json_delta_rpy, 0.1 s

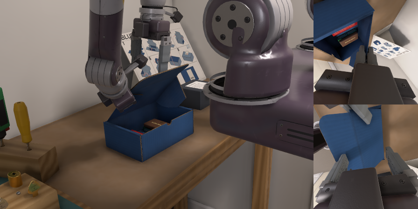R 458 1 1085, 5 11 -99, 100 0 5, 94. L 475 84 996, 48 -64 -61, 75 -7 66, 8. Base. Camera -181 642 1300, 65 -68 -35, -73 -68 -5

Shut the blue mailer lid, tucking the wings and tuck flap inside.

{"right": {"position": {"x": -3.1, "y": 0.2, "z": -12.0}}, "left": {"grip": 0.00}}
